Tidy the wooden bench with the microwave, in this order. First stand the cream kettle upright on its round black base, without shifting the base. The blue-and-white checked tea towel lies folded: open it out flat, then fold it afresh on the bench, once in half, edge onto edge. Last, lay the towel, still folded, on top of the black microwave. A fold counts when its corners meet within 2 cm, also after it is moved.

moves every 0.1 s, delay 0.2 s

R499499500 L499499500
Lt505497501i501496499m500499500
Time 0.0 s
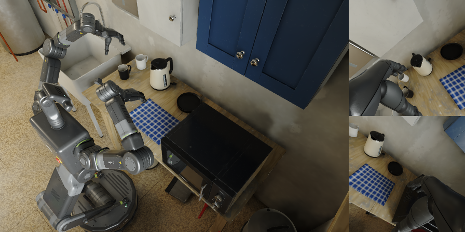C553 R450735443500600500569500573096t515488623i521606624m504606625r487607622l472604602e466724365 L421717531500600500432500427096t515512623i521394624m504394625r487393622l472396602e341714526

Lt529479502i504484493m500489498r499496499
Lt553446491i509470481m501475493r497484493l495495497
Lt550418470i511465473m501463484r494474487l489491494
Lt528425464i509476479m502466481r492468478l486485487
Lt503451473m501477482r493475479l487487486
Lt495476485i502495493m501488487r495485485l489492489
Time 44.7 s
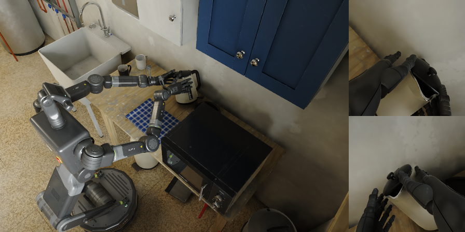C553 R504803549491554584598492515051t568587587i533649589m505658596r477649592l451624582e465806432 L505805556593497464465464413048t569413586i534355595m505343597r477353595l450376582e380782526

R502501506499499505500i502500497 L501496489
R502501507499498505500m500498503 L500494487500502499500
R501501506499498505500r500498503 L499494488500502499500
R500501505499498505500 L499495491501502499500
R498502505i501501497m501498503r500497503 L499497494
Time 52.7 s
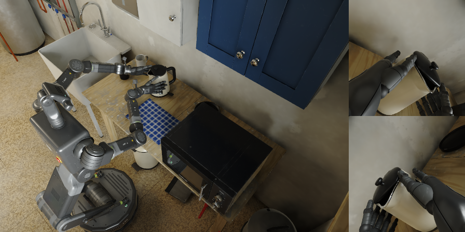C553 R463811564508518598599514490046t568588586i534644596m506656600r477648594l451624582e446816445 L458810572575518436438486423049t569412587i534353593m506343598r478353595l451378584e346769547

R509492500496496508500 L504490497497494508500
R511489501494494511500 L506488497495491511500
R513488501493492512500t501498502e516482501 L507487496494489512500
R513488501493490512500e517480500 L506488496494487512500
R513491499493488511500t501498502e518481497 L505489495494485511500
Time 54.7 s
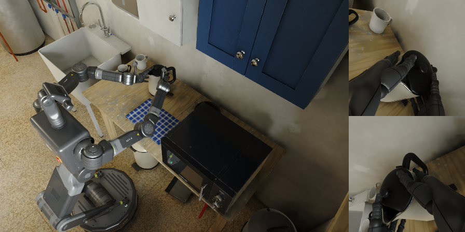C553 R471805566430533564571542556048t570587587i533645595m506656599r477648593l451624581e460793447 L472803563594533506521458412049t568412587i534353593m506343598r477351592l451378584e354774544

R481493504500499501500i502501498 L511493492500508498500i501503504r501502504e503507498
R480490504501501501500r501497504 L509490492500510497500m501503504r502505507l500498497e499505500
R479488504501504501500t499500500m501498503r501496505 L506488491500514497500i502506508m502504506r503506509l500497496e494506502
R478487504502508501500i503498503m501497504r502495506 L504488490500518498500i503506508r503507510l500497496
R477487504502511501500i504496504m502496505r502495507 L501490490500521498500i503507509m502505507r504508511l500497496
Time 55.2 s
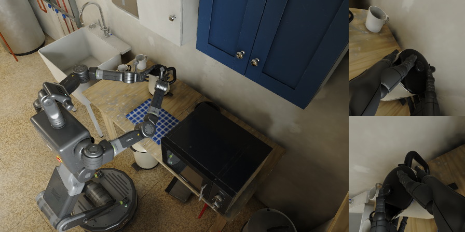C553 R469804566433533566574543552052t569587586i532649589m504660594r476651589l451624581e460794447 L473803563594534501517457411052t568412587i532350588m504340593r475348587l450377583e355777543

R476489505502512500500i504495505r502494508l500499502 L500492490501523497500i504507509m503506509r504509512l501500500
R477491507502513500500i503494506m504496505r502494509l500500501 L500493492501524497500i504507509r505510513l500501502
R477492508503513500500i502495505m506495506r503493510 L500494492500524497500m503507509r504510514
R477491509503514500500i501495506m506494507 L501494491500524497500i503507508m503507509r504510514l500501501
R477491510503513500500i501495506m507494507r503492511 L501494490500524497500r504510514
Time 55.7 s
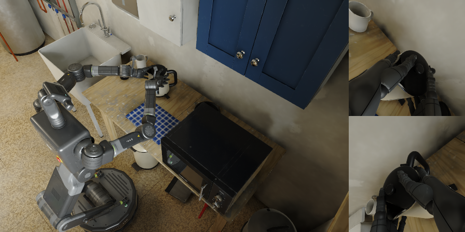C553 R466803568454535582585544529051t568588586i535646592m502660593r476651589l451624582e461796444 L469802564591534475492456410050t568412587i534353592m505341595r476350589l451375581e346777546

R477491511504513500500i500496506m507494507r503491512 L501494491500524497500m502505507r504511513
R478491511504513500500m507494506e482497518 L501493490500524497500r503509512
R479492512504513500500i499496505m507495506r503490513e483491519 L502493489500524496500r504508510
R480492513504512500500i499498504m507495505r503489514e484487519 L503494489500523496500
R481493514505511500500r504489514e483485519 L504496489500523496500i501503503r506507509
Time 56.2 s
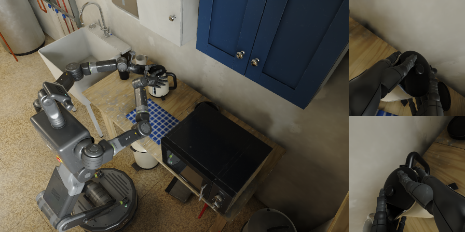C553 R464802570486536592590543498050t568588586i536645594m505659594r476650590l451624582e453797451 L465802566577535446463456418048t568412587i535356595m505343598r475352593l451376582e343778547

R483494512505510500500m506496504r504488514e484484518 L504497488499521496500i501502503
R486496509504508500500i499496505r505488514e486487514 L504499489499518497500i500501502r507507509
R490496504504505499500m505497502r505488514e492491509 L504500491499514497500i500501501r507507509
R495497498503502499500i499497505m504498501e501494501 L504501495499509497500i499501502m502504504r507507508
R498498491503501500500i498498503m503499500r504489513e509495495 L503502500498505497500i499500500r507505505
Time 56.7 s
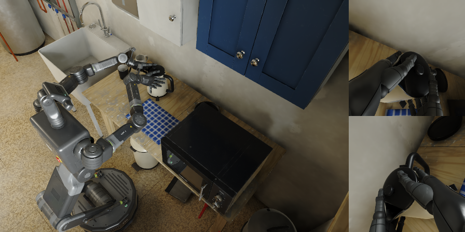C553 R462803572507535593588542477049t568588586i535646594m508658596r476649592l451624582e448792457 L462803569564535431446457428048t568412587i536355595m506344599r475353594l451376582e349782545

R502499487502500500500m501500498e514495491 L501503504498501498500i498499499m501501500r507503503
R504500485501501500500i499500500m498502497e513499490 L499502508499499498500i499498497m499496496r504502502
R504501487i500503495m496502497r501496504e509504492 L498502508500499499500i499498497m498495495r502500499
R503501491501501500500i501504494m496502497r498504496e504507495 L498501506500499499500r501498496
R502499495r497509490e501505498 L499499503r496495494
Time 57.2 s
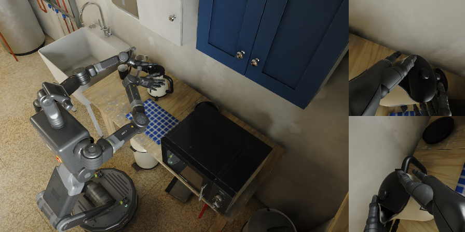C553 R463804566512534593587542474046t568588586i533642599m509654601r481638605l451624582e453790454 L463805573563534431444458429048t568412587i535355594m507344599r483359603l451376582e353783543

Ri501504495r497508490 Lr495495493
Rm499503496r498505493 Lr495495493
R500499498 Lr497495494
hold
hold
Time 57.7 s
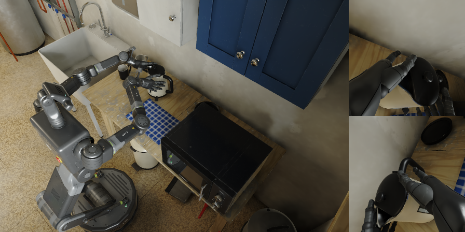C553 R464804566512533594587542474048t568588586i534646594m506654601r477647594l451624582e453791453 L462805574564533431444458428049t569412587i534354593m506343598r478356599l451376582e354783543

hold
R501499498 L499498498
hold
hold
hold
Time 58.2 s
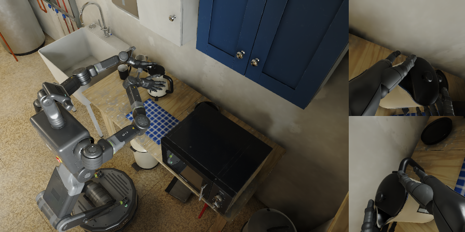C553 R464804565512533594587542474048t568588586i534646593m506655600r477648593l451624582e454791453 L462805574564533431444458428049t569412587i534354593m506343598r477352593l451376582e354783543

R503494495 L495497498
R508489492502500500500 L488495497
R515481488504499501500 L478492496
R521476485505499502500 L471490495
R527473483505499502500 L466488493e460496511
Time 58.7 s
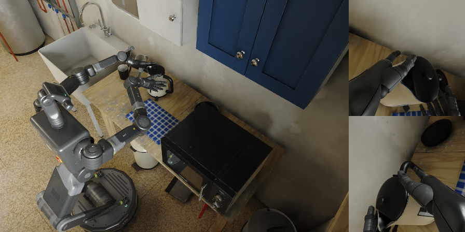C553 R466801564512532594587543475048t568588586i534646593m506655600r477648593l451624582e455791452 L459804574564533431444458428049t569412587i534354593m506343598r477352593l451376582e350783544

R532474484504499501500 L463487490501502500500
R539480489503499500500e517490485 L462485483503504499500
R544486495503499500500e513490488 L462484477505506498500
R551492498502499499500e510490492 L461483471506507497500
R553494500 L461482469507508497500
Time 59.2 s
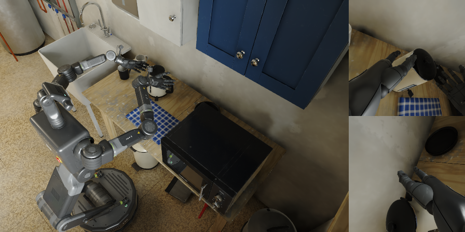C553 R482790558510526596586546479048t568588586i534646593m506656600r477648593l451624582e464788444 L441798569562535430442461429049t569412587i534354593m506343598r477352593l451376582e329782549

R551495501500499498500 L462483469507508497500
R547496501 L465484471506508497500
R538497500501500499500 L473488476504507498500
R525497500 L482491484503505499500
R513498499 L491494491502503499500
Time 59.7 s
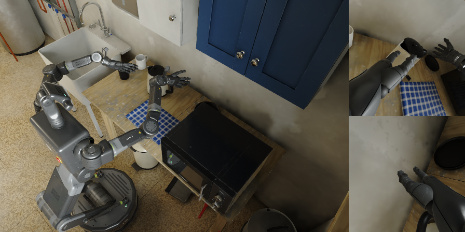C553 R507788559508524597588544481049t568588586i534646593m506656600r477648593l451624582e467784442 L422790555556540427432472433049t569412587i534354593m506343598r477352593l451376582e307780548

hold
hold
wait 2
R499499499
Re496504504
Re493511506
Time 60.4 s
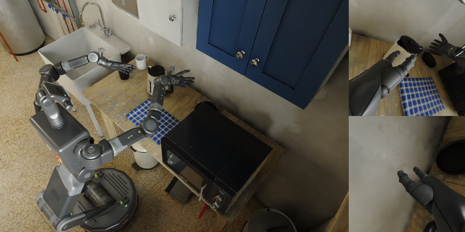C553 R512787559509523597588544481049t568588586i534646593m506656600r477648593l451624582e467782443 L419789552553541426429474434049t569412587i534354593m506343598r477352593l451376582e302780547

Re490516507
Re489516508
Re487515509
Re486514510
Re485513510
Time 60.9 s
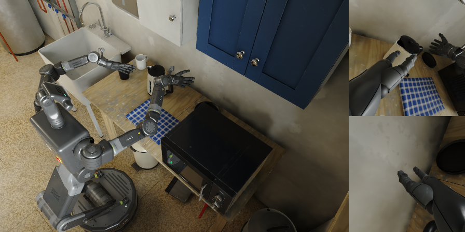C553 R511787559508524597588545482049t568588586i534646593m506656600r477648593l451624582e463787445 L419789552553541426429474434049t569412587i534354593m506343598r477352593l451376582e302780547

Re485512511
Re484510511
Re484508511
hold
R500499498
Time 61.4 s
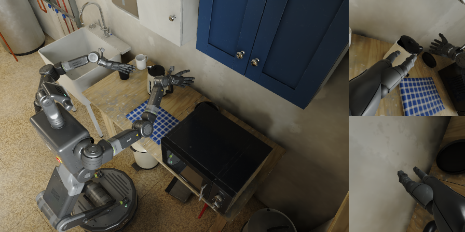C553 R511788559508524597588544482049t568588586i534646593m506656599r477648593l451624582e455795451 L419789552553541426429474434049t569412587i534354593m506343598r477352593l451376582e302780547

hold
hold
hold
R504502496500500499500
R509508492500499499500e508503492
R518516485500498499500
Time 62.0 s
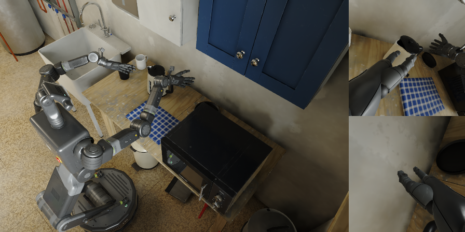C553 R512788559509524597588544481049t568588586i534646593m506656599r477648593l451624582e454795451 L419789552553541426429474434049t569412587i534354593m506343598r477352593l451376582e302780547

R525522480501497499500
R528527478501497499500
R529529477501497499500
R530528477500497499500
R530529477500497499500
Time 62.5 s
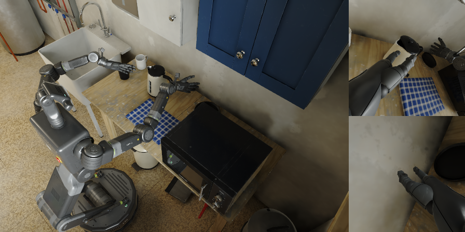C553 R521797552506523597589543485049t568588586i534646593m506656599r477648593l451624582e459800444 L419789552553541426429474434049t569412587i534354593m506343598r477352593l451376582e302780547

R526527480501498499500
R520526484501498500500
R513522490
R508519494
R504517497
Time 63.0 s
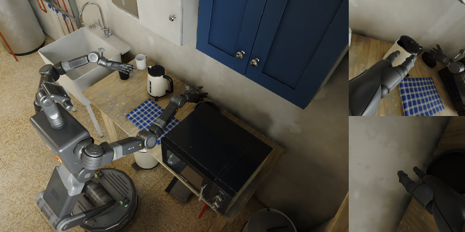C553 R534811543501522598590542490049t568588586i534646593m506656599r477648593l451624582e463804437 L419789552554541426429474434049t569412587i534354593m506343598r477352593l451376582e302780547

R502515499
R501512499
R500507499
R500503498
hold
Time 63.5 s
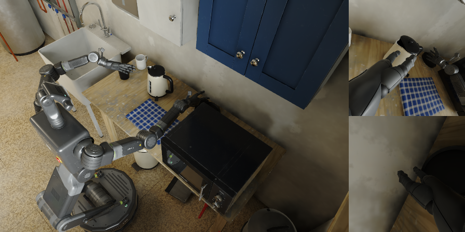C553 R537820542501522598590542490049t568588586i534646593m506656599r477648593l451624582e462804438 L419789552554541426429474434049t569412587i534354593m506343598r477352593l451376582e302780547

hold
hold
R498499500
R496499501500499499500
R493499502500498499500
R490499503500497500500
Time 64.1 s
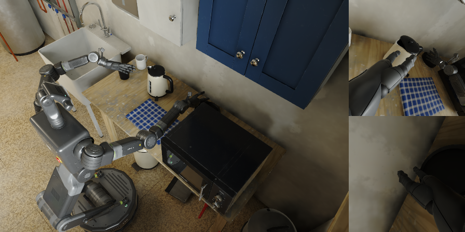C553 R536822542501522598590541490049t568588586i534646593m506656599r477648593l451624582e462804438 L419789552554541426429474434049t569412587i534354593m506343598r477352593l451376582e302780547

R486499505500496500500
R483499507500495500500e500502499
R480499509500494500500
R478498510500493500500
R476499510500492500500
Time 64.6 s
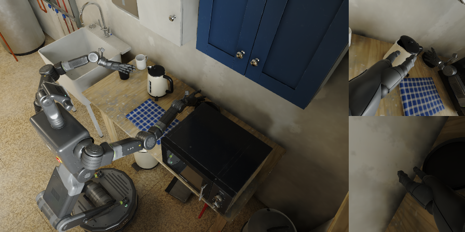C553 R529822546493522597591541497049t568588586i534646593m506656599r477648593l451624582e461806437 L419789552554541426429474434049t569412587i534354593m506343598r477352593l451376582e302780547

R476499511500492500500
R476499510500492500500
R476499510501492500500
R477499510501493500500
R477499511500493500500
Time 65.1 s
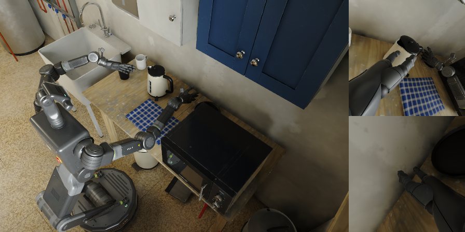C553 R517822551481523596591541508049t568588586i534646593m506656599r477648593l451624582e460808438 L419789552554541426429474434049t569412587i534354593m506343598r477352593l451376582e302780547

R477498511500493500500
R479498509500493500500
R484498506500494500500
R489498504500496500500
R495498501
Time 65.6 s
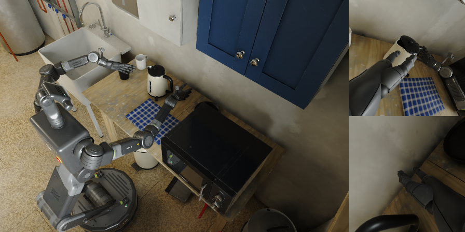C553 R506822557470522593589541519049t568588586i534646593m506656599r477648593l451624582e457808440 L419789552554541426429474434049t569412587i534354593m506343598r477352593l451376582e302780547

R498499499
hold
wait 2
R500501499
R500503499
R499506499
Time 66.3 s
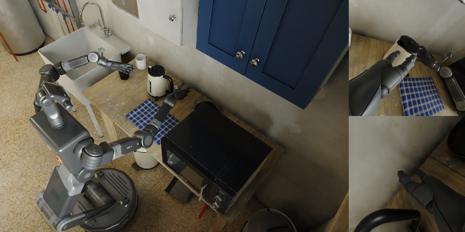C553 R504822558468522592589541521049t568588586i534646593m506656599r477648593l451624582e457808441 L419789552553541426429474434049t569412587i534354593m506343598r477352593l451376582e302780547

R500508498
R500508498
R500504498
hold
R500500498
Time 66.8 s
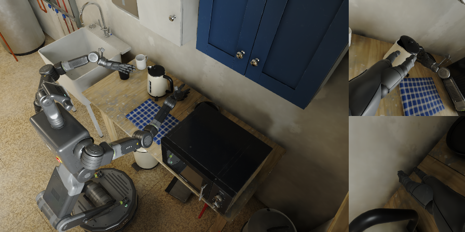C553 R504825558468523592589541521049t568588586i534646593m506656599r477648593l451624582e456809441 L419789552554541426429474434049t569412587i534354593m506343598r477352593l451376582e302780547

hold
Rl499500499
hold
R501497498
R503493497l498500499
R507485495501502501500
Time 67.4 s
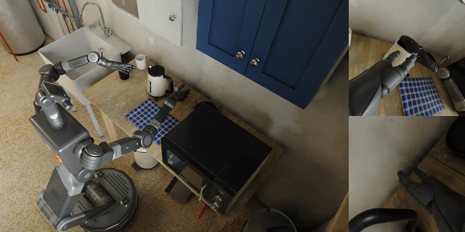C553 R504826558468523592589541521049t568588586i534646593m506656599r477648593l452624582e456809441 L419789552554541426429474434049t569412587i534354593m506343598r477352593l451376582e302780547

R511476493501504501500
R516474489500505500500l501500500
R523477486500507500500
R531484482500510500500e510493493
R537489480500513500500e509493494
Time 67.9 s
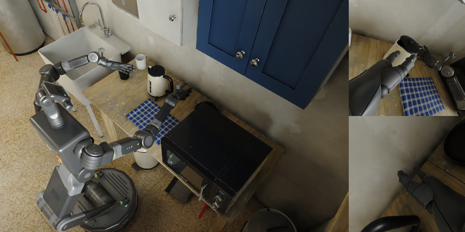C553 R508819556472522593589542517049t568588586i534646593m506656599r477648593l450624581e458808440 L419789552553541426429474434049t569412587i534354593m506343598r477352593l451376582e302780547

R539493479500514500500e508493495
R540496478501514500500
R534500481501512500500
R527506484500509500500
R518511489500505500500
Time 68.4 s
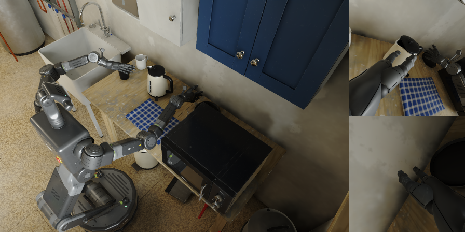C553 R529814546494522597591542496049t568588586i534646593m506656599r477648593l451624581e463804437 L419789552553541426429474434049t569412587i534354593m506343598r477352593l451376582e302780547

R511515492
R506517495500501500500
R503516496
R500512498
R497509499l500499502
